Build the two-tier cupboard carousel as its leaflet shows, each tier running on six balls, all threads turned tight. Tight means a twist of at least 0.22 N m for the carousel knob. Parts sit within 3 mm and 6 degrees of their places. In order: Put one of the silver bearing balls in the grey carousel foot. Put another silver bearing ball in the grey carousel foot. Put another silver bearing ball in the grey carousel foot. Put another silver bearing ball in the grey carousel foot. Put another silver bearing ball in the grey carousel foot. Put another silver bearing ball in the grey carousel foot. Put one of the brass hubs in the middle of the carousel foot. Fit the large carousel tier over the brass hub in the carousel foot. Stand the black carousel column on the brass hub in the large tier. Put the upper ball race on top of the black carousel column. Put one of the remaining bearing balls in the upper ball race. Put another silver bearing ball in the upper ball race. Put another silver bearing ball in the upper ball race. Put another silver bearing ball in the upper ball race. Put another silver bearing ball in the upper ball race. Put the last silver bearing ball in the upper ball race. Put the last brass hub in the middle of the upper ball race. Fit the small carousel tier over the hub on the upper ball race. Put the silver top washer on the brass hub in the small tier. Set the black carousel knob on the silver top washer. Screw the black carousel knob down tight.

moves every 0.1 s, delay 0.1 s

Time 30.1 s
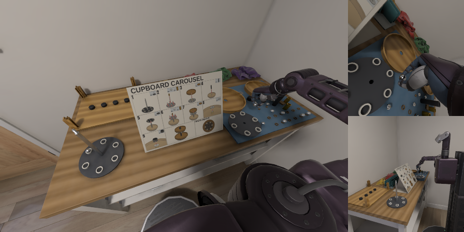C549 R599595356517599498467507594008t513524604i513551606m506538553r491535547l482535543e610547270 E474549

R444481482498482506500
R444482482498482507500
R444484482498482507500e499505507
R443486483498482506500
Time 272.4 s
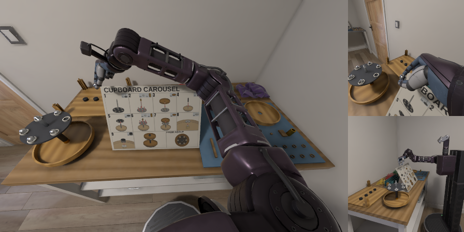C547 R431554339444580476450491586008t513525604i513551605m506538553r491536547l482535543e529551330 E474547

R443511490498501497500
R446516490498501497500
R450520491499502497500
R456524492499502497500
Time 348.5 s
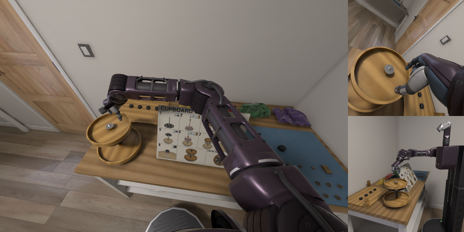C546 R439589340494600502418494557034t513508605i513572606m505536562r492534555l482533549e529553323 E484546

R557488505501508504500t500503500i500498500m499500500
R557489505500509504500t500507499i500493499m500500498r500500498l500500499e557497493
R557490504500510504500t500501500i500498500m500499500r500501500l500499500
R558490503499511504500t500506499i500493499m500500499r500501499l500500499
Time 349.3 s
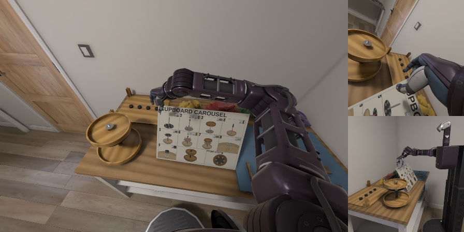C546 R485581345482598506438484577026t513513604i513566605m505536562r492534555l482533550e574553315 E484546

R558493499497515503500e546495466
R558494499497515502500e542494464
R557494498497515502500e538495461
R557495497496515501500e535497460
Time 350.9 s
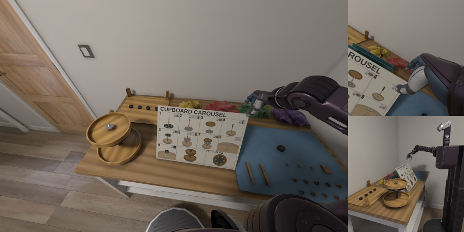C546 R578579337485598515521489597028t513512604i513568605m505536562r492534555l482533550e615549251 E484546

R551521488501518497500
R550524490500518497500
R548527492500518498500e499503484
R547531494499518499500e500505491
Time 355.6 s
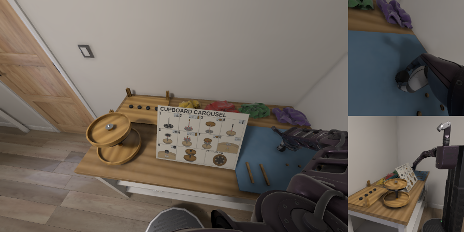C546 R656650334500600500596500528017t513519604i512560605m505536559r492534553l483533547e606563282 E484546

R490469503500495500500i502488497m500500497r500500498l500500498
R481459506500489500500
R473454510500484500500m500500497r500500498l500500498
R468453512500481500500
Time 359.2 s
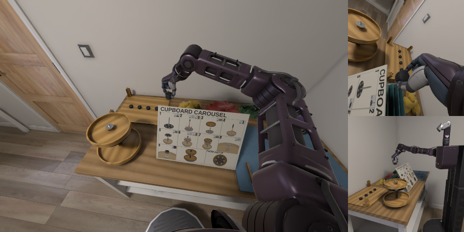C546 R490578360501600500421501561017t514520604i513560605m505537553r492536547l482535543e567545317 E484546

R444500477500481501500
R445502478500481501500
R446504478500480500500t500510498
R447507478500480500500e458504507
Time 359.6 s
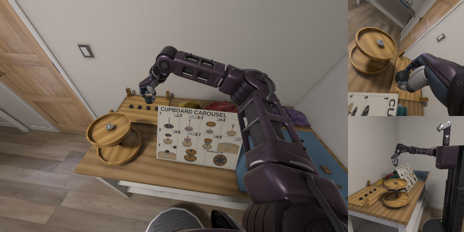C546 R471578352500600500409500541017t514520604i513560605m505537553r492536547l482535543e556546321 E484546

R449509480500480500500e458504504
R450511482501480501500e457507502
R452513484501480501500
R453515485500480500500
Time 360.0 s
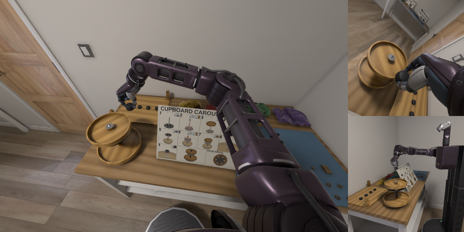C546 R448582344500600500401500511017t514519604i513560605m505537553r492536547l482535543e534549323 E484546

R454517485500480500500
R456518486500481501500
R461518488501483501500
R468518490501485500500t499511498
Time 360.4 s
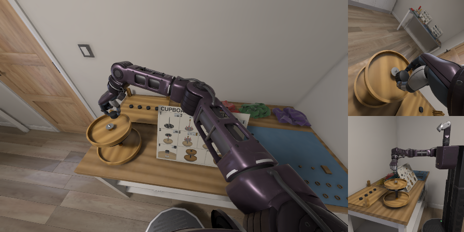C546 R431590339500600500401500484017t514519604i513560605m505537553r492536547l482535543e514554319 E484546

R477516493501489500500e469500487
R486515495500493500500e479497491
R493510498
hold
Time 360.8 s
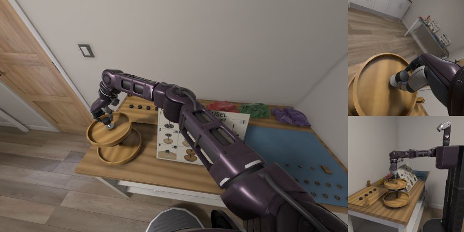C546 R425595338501600500404500473017t513519605i513560605m505537553r492536547l482535543e505554315 E484546

R499500499501500501500
R500499499
hold
R500500499
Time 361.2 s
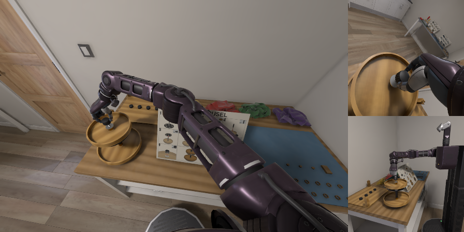C546 R424596338500600500404500473017t513519605i513560605m505537553r492536547l482535543e504555315 E484546

R500502499
R501504499
R501505499
R501506499
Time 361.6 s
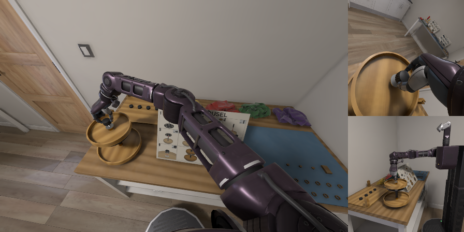C546 R424597338500600500404500473017t513519605i513560605m505537553r492536547l482535543e504555315 E484546

R501506499
R500506499
R500506499
R500506499
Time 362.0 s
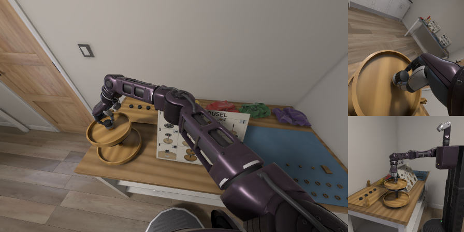C546 R424600338500600500404500473017t513519605i513560605m505537553r492536547l482535543e505557315 E484546

R500504499
hold
R500500499
hold
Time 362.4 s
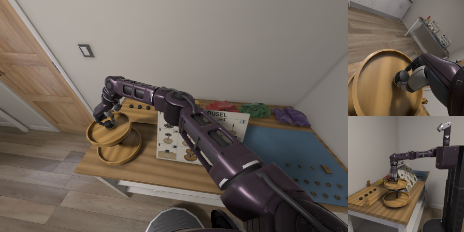C546 R424601338500600500404500473017t513519605i513560605m505537553r492536547l482535543e505558315 E484546

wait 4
Rt500510498i501490498m500500501r500500501
Rt500498500i500502500m500500502l500500501
Rt499495500i500505500r500499502l500499502
Rt494496500i505504500m500500502r500499502
Rt487500500i512500500m500500502
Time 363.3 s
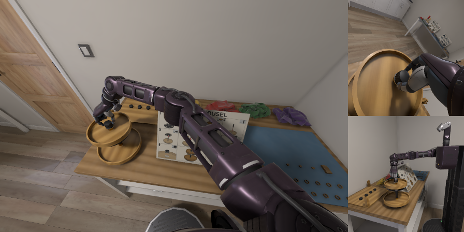C546 R425601338500600500404500473021t513517605i513563606m505537555r492535548l481535544e505558315 E484546

R499499499t483506500i516494500r500500502l501500501
Rt486508499i514493500m500500502
Rt495510500i506491500l500500501
Rt504512500i497488499r500500501l500500501
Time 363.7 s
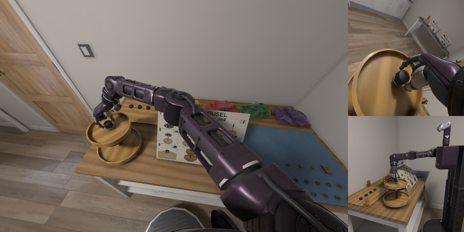C546 R424601338500600500404500473015t496521604i530559606m505537557r492535550l482535545e504558315 E484546

Rt510514500i492486497m500500501
Rt512509500
Ri493490497l500500501
Rt512508499i493490496r500500501
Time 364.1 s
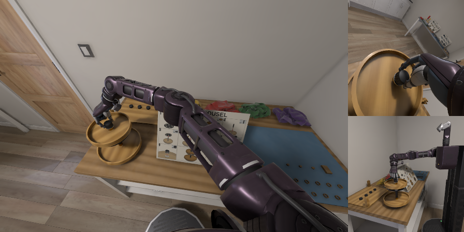C546 R424601338500600500404500473008t498526605i528554606m505537558r492535551l482534546e504558315 E484546

Rt512508498i492490496
Rt513509498i491490496
Rt514510497i491490496
Rt514511496i492489496m500500501
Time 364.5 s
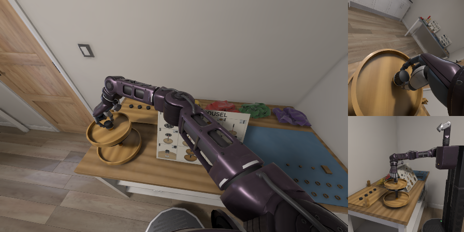C546 R424601338500600500404500473013t503522605i523557606m505537558r492535552l482534547e504558315 E484546

Rt513513496i493488496
Rt511514496i495487497
Rt505500500i496501500
Rt503497500i498503500
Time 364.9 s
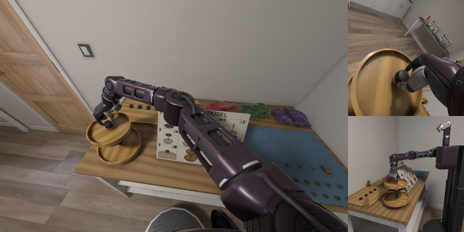C546 R424601338500600500404500473017t513519605i512560606m505537559r492535552l482534547e505558315 E484546

Rt502495500i499505500
Rt498497500i502503500
R500500499500500499500t490499500i510501500
Rt483504500i516496500
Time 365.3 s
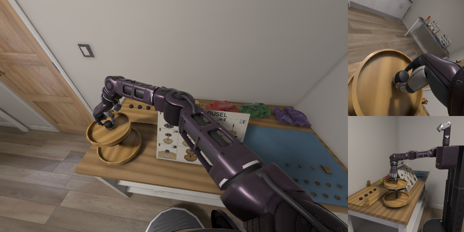C546 R424601338500600500404500473024t514515605i513564606m505537559r492535552l482534547e504558315 E484546

Rt482508499i516492500
Rt489510499i509491499
Rt500512500i501489499
Rt508514500i494487498
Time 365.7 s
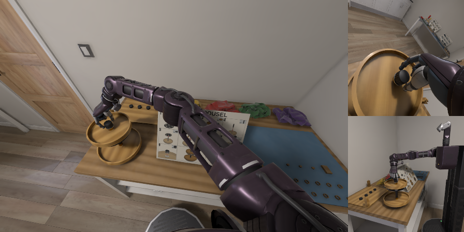C546 R425601338500600500404500473012t495522604i530556605m505537559r492535552l482534547e504557315 E484546

Rt511513499i493487497
Rt511508500i493490497
Rt512507500i493490497
Rt512507499i492491496
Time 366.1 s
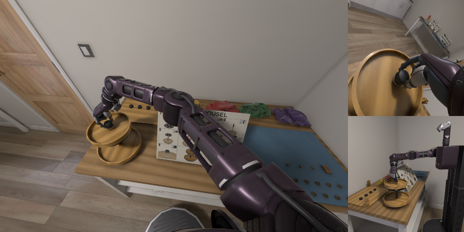C546 R424601338500600500404500473007t499526605i528554606m505537559r492535552l482534547e504557315 E484546

Rt513508498i491490496
Rt513509497i491490496
Rt513511497i491489497
Rt513512496i493488496
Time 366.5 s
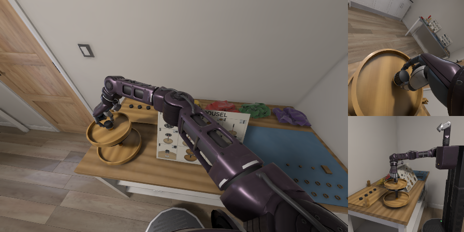C546 R424601338500600500404500473014t505521605i521558606m505537559r492535552l482534547e504557315 E484546

Ri495487496
Rt509515496i497487497
Rt504499500i497502500
Rt502496500i498505500
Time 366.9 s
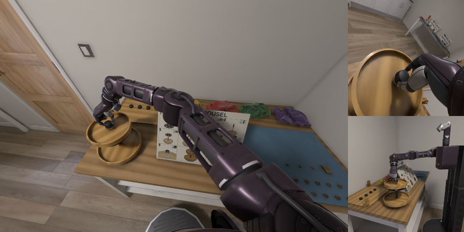C546 R425601338500600500404500473017t514519605i512560606m505537559r492535552l482534547e504557315 E484546

Rt499496500i500505500
Rt493497500i507502500
Rt485502500i514498500
Rt482507500i518493500
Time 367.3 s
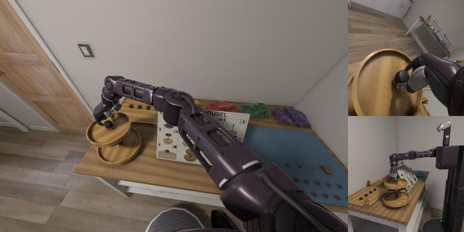C546 R425601338500600500404500473024t511515605i515564606m505537559r492535552l482534547e504557315 E484546

Rt486509499i512492500
Rt496511499i504490499
Rt506513500i496488498
Rt510514500i492486497
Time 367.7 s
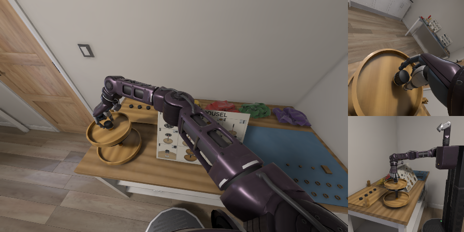C546 R424601338500600500404500473008t497526605i529554605m505537559r492535552l482534547e504557315 E484546

Rt512508500i493489497
Ri493490497
Rt512508499i493490497
Rt513508498i492490496
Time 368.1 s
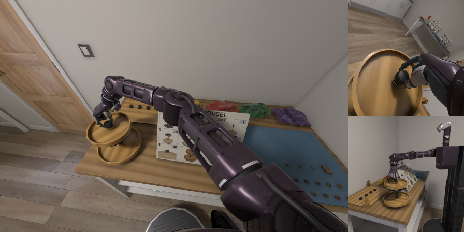C546 R424601338500600500404500473009t500525605i527555606m505537559r492535552l482534547e504557315 E484546

Rt513509497i491490496
Rt514510497i491490496
Rt513511496i492489496
Rt512513496i494488496
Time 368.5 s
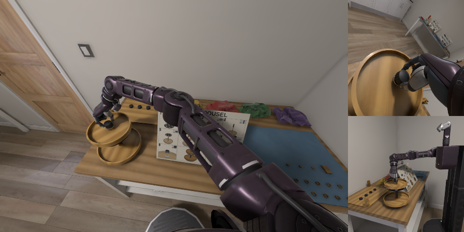C546 R424601338500600500404500473015t507520605i519559606m505537559r492535552l482534547e504557315 E484546

Ri496487497
Rt504499500i496501500
Rt503496500i498504500
Rt502495500i499505500
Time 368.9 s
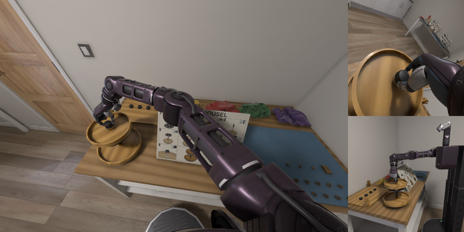C546 R424601338500600500404500473018t514518605i512561606m505537559r492535552l482534547e504557315 E484546

Rt496497500i503503500
Rt488500500i511500500
Rt482505500i517495500
Rt483508499i515492500
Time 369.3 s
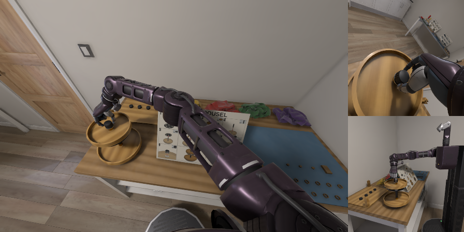C546 R425601338500600500404500473023t508515605i518564606m505537559r492535552l482534547e504557315 E484546

Rt491510500i507491500
Rt502512500i499489499
Rt509514500i493486497
Rt512510500
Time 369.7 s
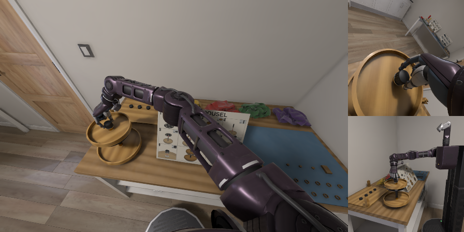C546 R424601338500600500404500473008t497525605i529554606m505537559r492535552l482534547e504557315 E484546

Rt511508500i493490497
Rt512508499
Rt512508498i492490496
Rt512509498i491490496
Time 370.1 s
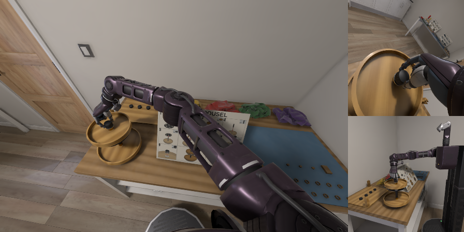C546 R424601338500600500404500473009t500524605i527555606m505537559r492535552l482534547e504557315 E484546

Rt513509497i491490496
Rt513511497i491489496
Rt513512496i493488496
hold
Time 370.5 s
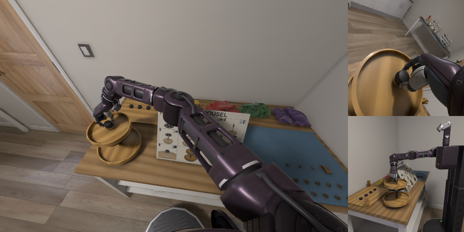C546 R424601338500600500404500473016t508520605i517559606m505537559r492535552l482534547e504557315 E484546

Rt505500500i496501500
Rt503498500i498503500
Rt502495500i498505500
Rt499496500i501504500
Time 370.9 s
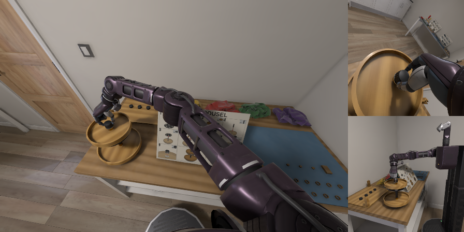C546 R424601338500600500404500473020t514518605i512562606m505537559r492535552l482534547e504557315 E484546

Rt492498500i508501500
Rt484503500i515497500
Rt482508499i517492500
Rt488509499i511492500
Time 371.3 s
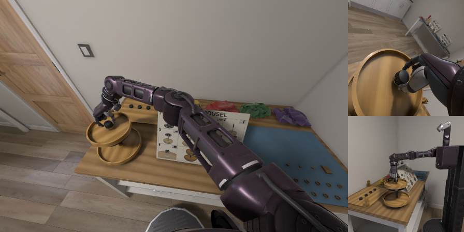C546 R425601338500600500404500473022t504516605i523563606m505537559r492535552l482534547e504557315 E484546

Rt497511500i502490499
Rt507513500i495487498
Rt510514499i492486496
Rt512509500i493489497
